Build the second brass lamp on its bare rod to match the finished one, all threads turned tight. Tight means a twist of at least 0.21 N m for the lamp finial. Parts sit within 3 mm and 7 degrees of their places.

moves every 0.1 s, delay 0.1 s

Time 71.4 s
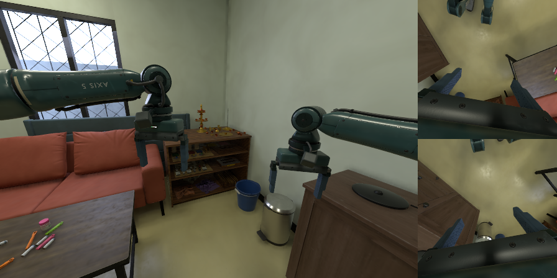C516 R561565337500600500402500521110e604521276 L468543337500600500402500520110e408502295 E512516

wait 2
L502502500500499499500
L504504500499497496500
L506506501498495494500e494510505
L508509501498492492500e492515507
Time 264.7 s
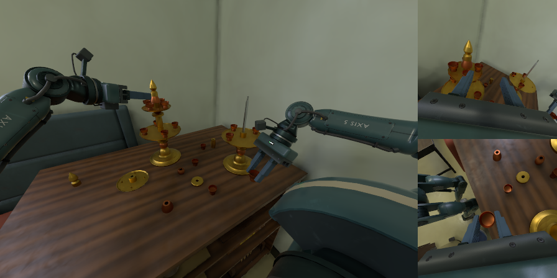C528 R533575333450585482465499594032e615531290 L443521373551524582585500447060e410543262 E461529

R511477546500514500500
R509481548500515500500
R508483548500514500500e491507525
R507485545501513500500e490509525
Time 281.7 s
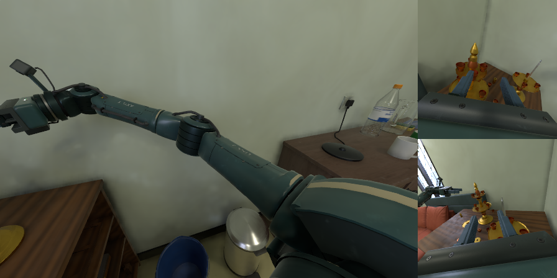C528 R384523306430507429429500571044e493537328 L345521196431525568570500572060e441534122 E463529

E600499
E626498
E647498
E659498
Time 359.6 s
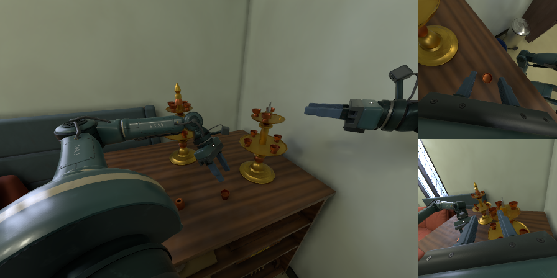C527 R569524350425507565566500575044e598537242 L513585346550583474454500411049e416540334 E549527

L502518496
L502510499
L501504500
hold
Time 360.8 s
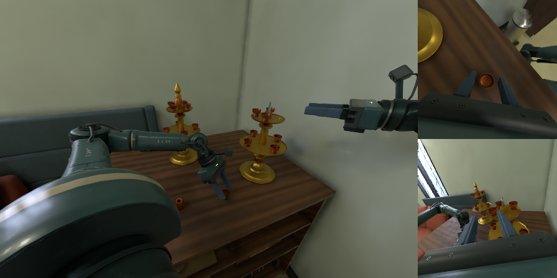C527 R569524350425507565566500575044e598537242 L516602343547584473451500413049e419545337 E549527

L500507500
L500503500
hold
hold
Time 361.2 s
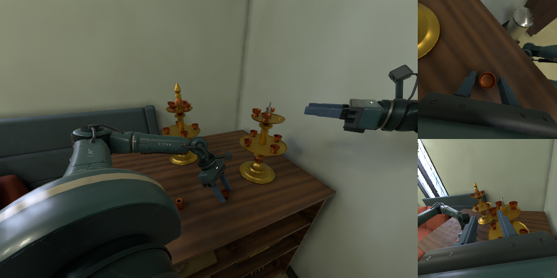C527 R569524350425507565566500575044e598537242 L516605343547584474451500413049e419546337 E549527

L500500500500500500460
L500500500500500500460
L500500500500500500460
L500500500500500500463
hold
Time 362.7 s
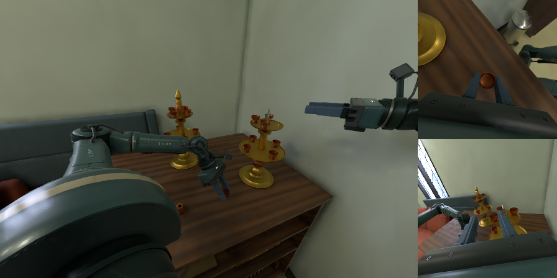C527 R569523350425507565566500575044e598538242 L516604343547584474451500413031e419547337 E549527

R500474500e499475500 L500474500e500476500
R500476500e500476500 L500475500e500477500
R500479500e500479500 L500479500e500478500
R500478500e500478500 L500479500e500478500
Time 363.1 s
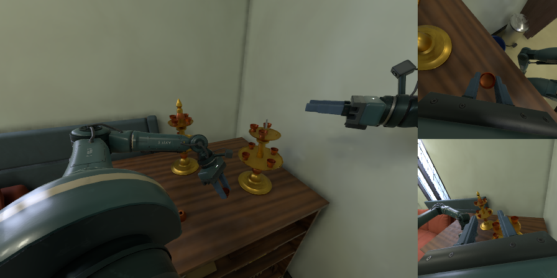C527 R569522350425507565566500576044e598538242 L516603343547584474452500413031e419546337 E549527

R500478500e500478500 L500478500e500478500
R500478500e500478500 L500477500e500478500
R500479500e500479500 L500479500e500478500
R500479500e500478500 L500479500e500478500
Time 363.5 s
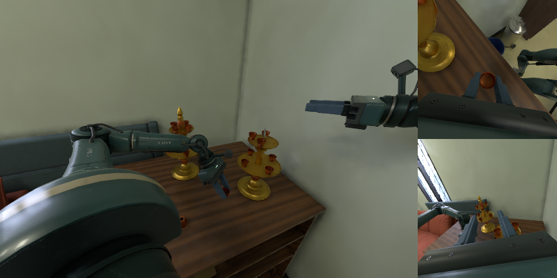C527 R569522350425507565566500575044e598538242 L516603343547584474452500413031e419546337 E549527

R500479500e500479500 L500479500e500478500
R501478500e500478500 L500478500e500478500
R500478500e500477500 L500477500e500478500
R500481500e500480500 L500480500e500479500
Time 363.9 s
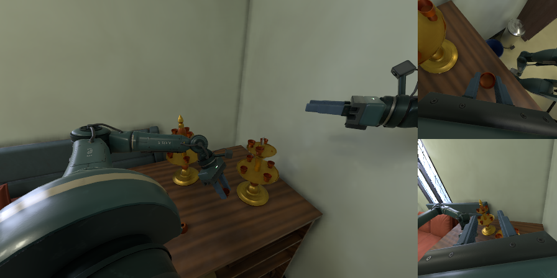C527 R569522350425507565566500575044e598538242 L516603343547584474452500413031e419546337 E549527

R500485500e501483499 L500485500e501480500
R500492500e501490499 L500492500e501488500
hold
hold
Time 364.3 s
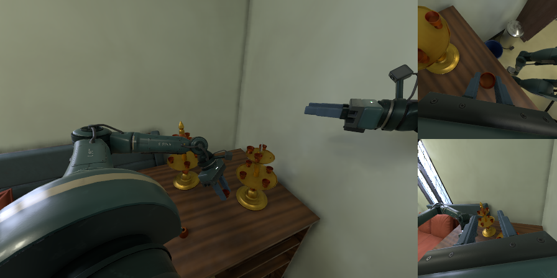C527 R569524350425507566566500575044e598538242 L516605343547584474452500413031e419546337 E549527

hold
hold
hold
R500504500500501500521 L502494501
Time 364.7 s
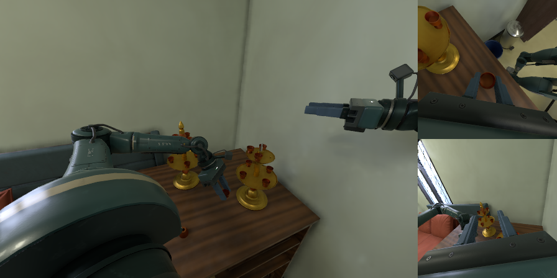C527 R569523350425507565566500575044e598537242 L516605343547584474452500413031e419546337 E549527

R500510500 L506487503
R501521499500502500500 L512475506
R503530500500503500500 L517465509
R503540500500504500500 L520457511500499500500
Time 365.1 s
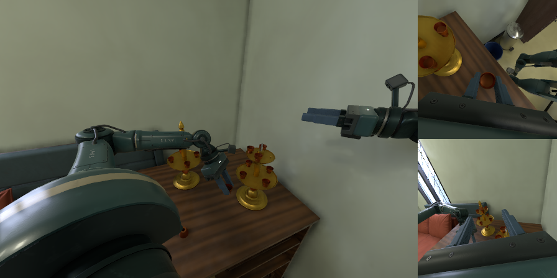C527 R569530350426507567567500574065e600540240 L519597345547584474452500412031e421547338 E549527

R502546499500505500500 L522452512
R502548499500505500500 L524450513
R503547499500505500500 L526450513
R502541499500504500500 L529456516
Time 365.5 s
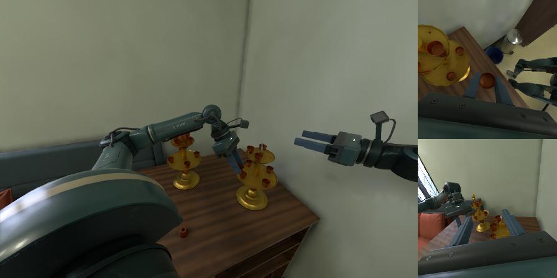C527 R570549350431507572572500569065e603552236 L529577350547584474452500412031e432553344 E549527

R502536499500503500500 L534461520500499500500
R501529500500503500500 L540473524
R501523500 L544484527
R501515499500501500500 L547495530
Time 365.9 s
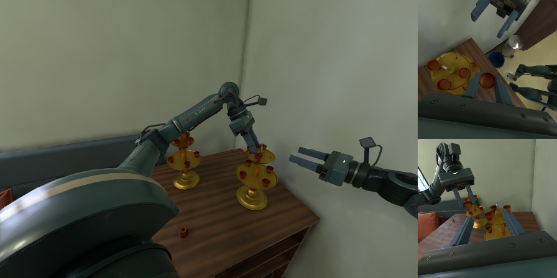C527 R571563350435507576576500565065e603562233 L544562359547584474453500412031e454554351 E549527

R501509500500501500500 L546503530500499500500
R500504500 L541512528
L534519524
L522524516
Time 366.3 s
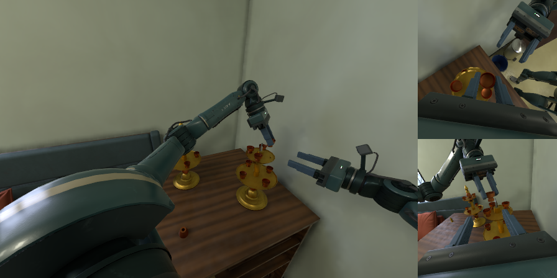C527 R571566349436507576577500564065e602565232 L562564371547584474453499412031e476551351 E549527

L512525509
L504521504
L501514502
hold
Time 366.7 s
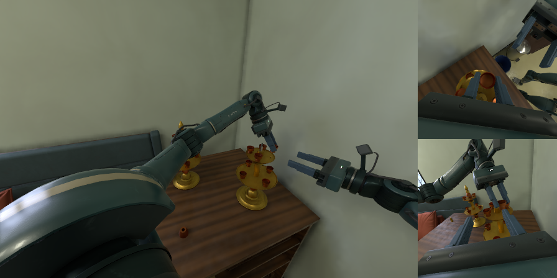C527 R571566349436507576577500564065e603565232 L567572375548584475454500411031e482553350 E549527

L499502500
hold
hold
L500504501
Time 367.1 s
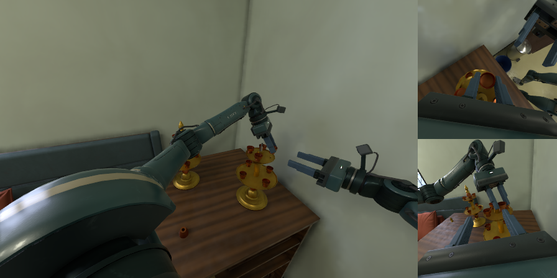C527 R571566349436507576577500564065e603565232 L566573375548584475454500411031e482554350 E549527

L500509501
L499511501
L499510500
L500509500
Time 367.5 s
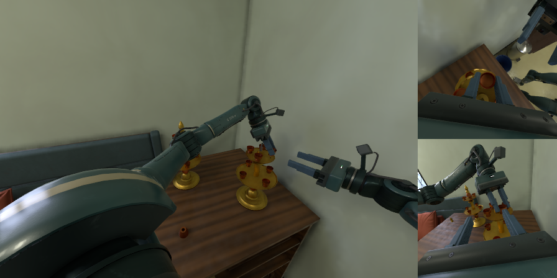C527 R571566349436507576577500564065e603565232 L566576375548584475454500411031e481555350 E549527

L500508500
L500506500
L500505500
hold
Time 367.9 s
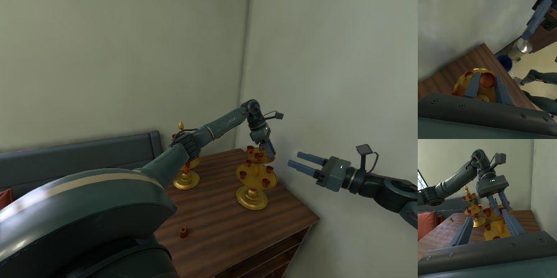C527 R571566349436507576577500564065e603565232 L566580375548584475454500411031e480557350 E549527

hold
L500501500500500500512
hold
L500496500
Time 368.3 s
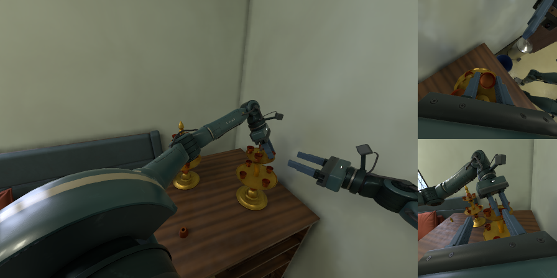C527 R571566349436507576577500564065e603565232 L566580375548584475454500411037e480557350 E549527

L499488501
L499479501
L497474500
L491470494500501499500
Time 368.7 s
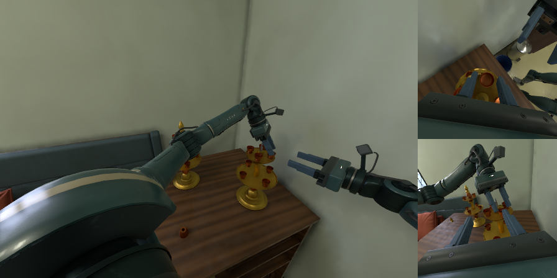C527 R571566349436507576577500564065e603565232 L566574375548584475454500411043e481555350 E549527

L483470487499502498500
L474483477498503498500
L467498469498504497513
L463507466498505496500
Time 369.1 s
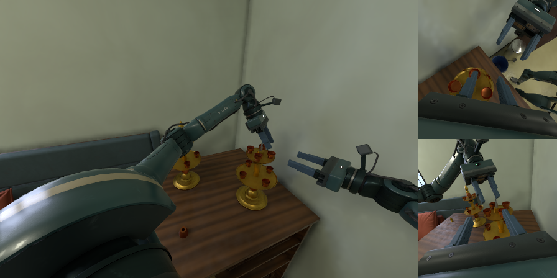C527 R571566349436507576577500564065e603565232 L559565370549583473452500413043e474553352 E549527

L461509466497505496500
L460513467497505496500
L459517469497505496500
L458522475497504497500e442492484
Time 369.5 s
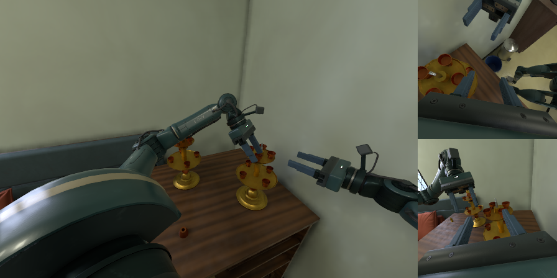C527 R571566349436507576577500564065e603565232 L541570353552579466445501416056e451559350 E549527

L458527480497504497500
L458532485498504497500
L460534489499503498500
L460536493499502499500
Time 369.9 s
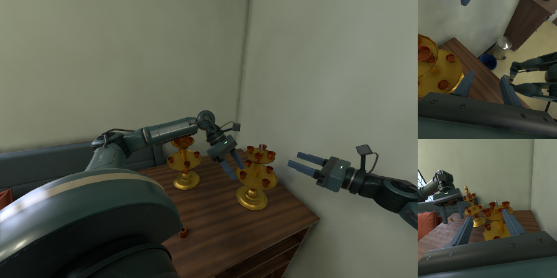C527 R571567349436507576577500564065e603565232 L523583345553575461441501420056e427553342 E549527

L461537494498503499500
L461537495498503498500
L461537495e487476486
L461537495499502499500
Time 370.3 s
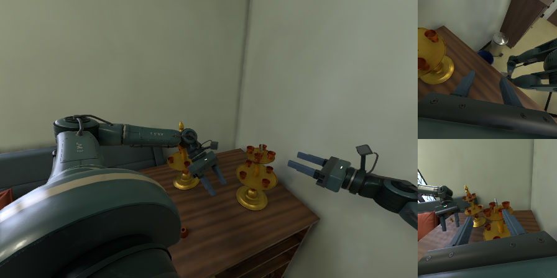C527 R571567349436507576577500564065e602565232 L507598342554573457438500422056e415537333 E549527

L461537494499503499500
L461538495499503499500
L461537495499503499500
L461537494499503499500
